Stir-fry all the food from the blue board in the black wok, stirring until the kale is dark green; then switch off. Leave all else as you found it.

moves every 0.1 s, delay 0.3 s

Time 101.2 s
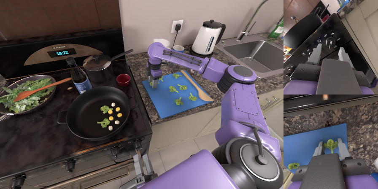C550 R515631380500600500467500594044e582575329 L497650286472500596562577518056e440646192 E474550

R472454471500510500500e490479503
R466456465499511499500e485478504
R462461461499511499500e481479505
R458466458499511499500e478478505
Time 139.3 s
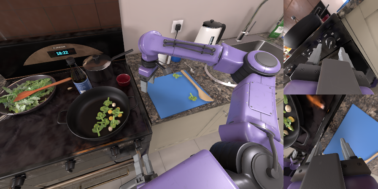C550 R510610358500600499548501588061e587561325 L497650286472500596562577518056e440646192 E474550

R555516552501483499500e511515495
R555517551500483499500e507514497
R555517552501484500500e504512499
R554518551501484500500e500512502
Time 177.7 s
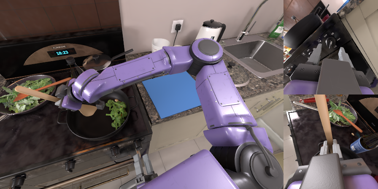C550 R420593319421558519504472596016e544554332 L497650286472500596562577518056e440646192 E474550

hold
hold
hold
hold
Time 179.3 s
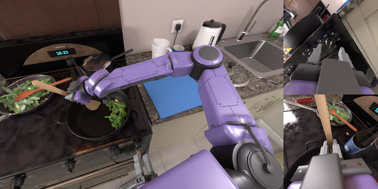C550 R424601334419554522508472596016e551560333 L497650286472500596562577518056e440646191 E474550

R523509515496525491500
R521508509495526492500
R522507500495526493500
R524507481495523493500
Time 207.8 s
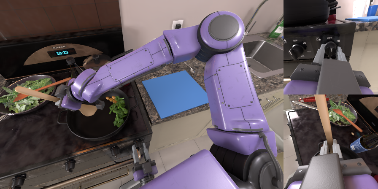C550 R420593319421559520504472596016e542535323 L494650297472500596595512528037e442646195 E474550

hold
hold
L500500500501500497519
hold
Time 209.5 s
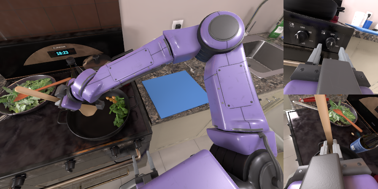C550 R420593319421558520504472596016e542535323 L497650286472500596596495528056e442645189 E474550

R503490500
R508480501
R520469503
R533465504
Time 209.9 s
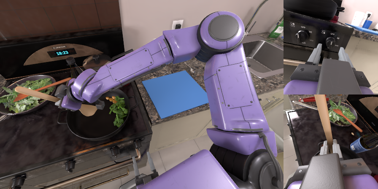C550 R420593319421559520503472596016e542535322 L497650286472500596596495528056e442645189 E474550

R549464506e557492493
R560468509e568500494
R567474513498502498500e572507493
R568480518496506497500e569511491
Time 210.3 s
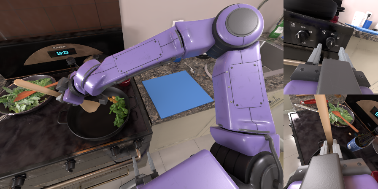C550 R428584320421558520504472596016e552530320 L498650286472500596596495528056e442645189 E474550

R564487526492511494500e559512489
R560494532489515491500e548512489
R558499538487518489500e539511489
R559503540486520488500e534512490
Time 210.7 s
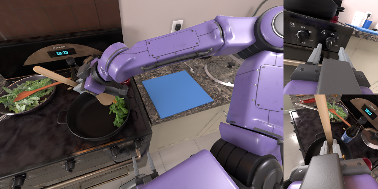C550 R447576325423560522507475596016e573533318 L497650286472500596596495528056e442645189 E474550

R561507542486521488500
R563510542486521488500
R565513542486521488500
R567515542486521488500
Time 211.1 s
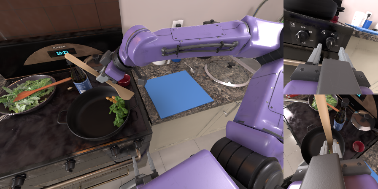C550 R465576337435571526524486596016e585536315 L497650286472500596596495528056e442645189 E474550

R569518541486521488500e526518492
R570520540486521489500
R571523538486521489500
R572524537486521489500
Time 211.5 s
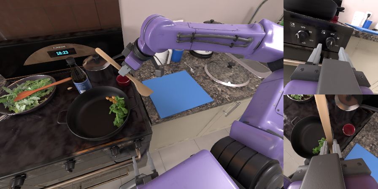C550 R484580349450582528542495590016e593540312 L497650286472500596596495528056e442645189 E474550

R572526536487520489500
R572527534487519489500
R572529532488519489500e514520496
R572530531488519489500e512520497
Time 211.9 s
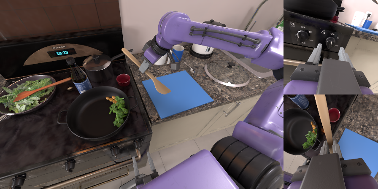C550 R505587360464590524560502580016e600547309 L497650286472500596596495528056e442645189 E474550

R572532529488519489500
R573533527488518489500
R573534525488518489500
R572535524488518490500
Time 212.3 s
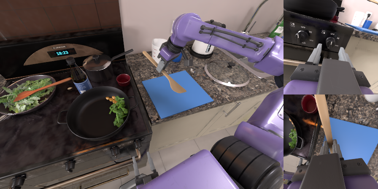C550 R526595370477596518574505567016e604553308 L497650286472500596596495528056e442645189 E474550

R572537522488518490500
R571539520489517490500
R570542518490516490500
R567543516491514491500e501514504
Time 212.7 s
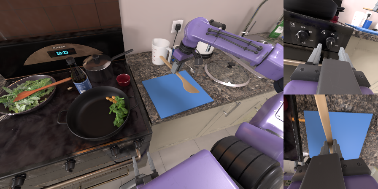C550 R547605377489599509585505552016e606557307 L497650286472500596596495528056e442645189 E474550

R560544513493511493500e503515501
R550542509
R536539506
R524534503
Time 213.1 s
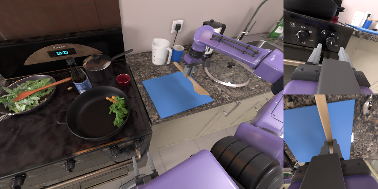C550 R567618382498600500592501538016e607560308 L497650286472500596596495528056e442645189 E474550

R514527502
R507519501
R503512500
hold
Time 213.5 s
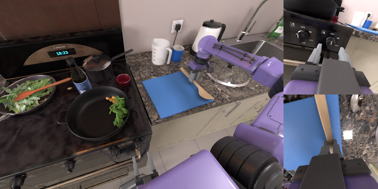C550 R576629384500600498593500536016e608564308 L497650286472500596596495528056e442645189 E474550

hold
hold
hold
R500500500500500500524
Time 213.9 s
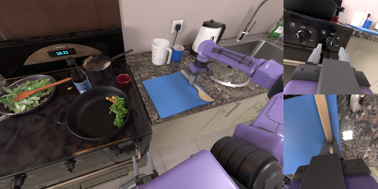C550 R577632384501600498593500536016e608565308 L497650286472500596596495528056e442645189 E474550

hold
hold
hold
R500497500
R500484500
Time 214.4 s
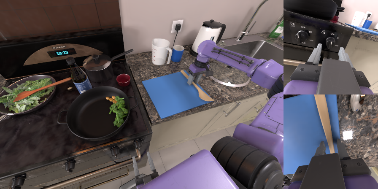C550 R577632384501600498593500536040e608565308 L497650286472500596596495528056e442645189 E474550

R500468500
R499454500
R499447500
R499444500
R500447500
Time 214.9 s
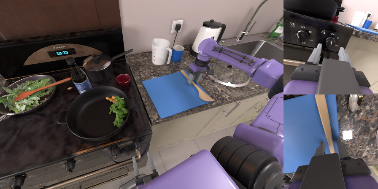C550 R577627384501600498593500535040e608564307 L497650286472500596596495528056e442645188 E474550

R500460500
R500476499
hold
hold
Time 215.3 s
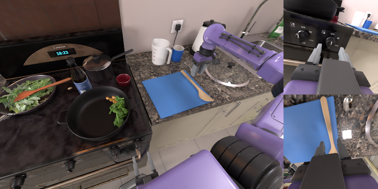C550 R577611384500600498593500536040e607559307 L497650286472500596596495528056e442645189 E474550

R500499500
hold
hold
hold
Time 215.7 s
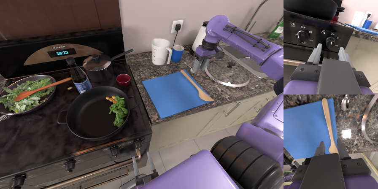C550 R577607384501600498593500535040e607558307 L497650286472500596596495528056e442645189 E474550

hold
hold
hold
hold
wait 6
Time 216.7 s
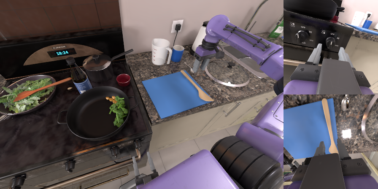C550 R577607384501600498593500535040e607558307 L497650286472500596596495528056e442645189 E474550

hold
hold
hold
hold
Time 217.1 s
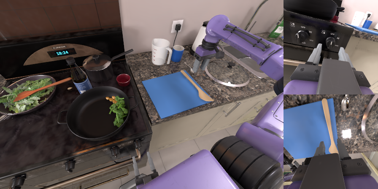C550 R577607384501600498593500535040e607558307 L497650286472500596596495528056e442645189 E474550

done
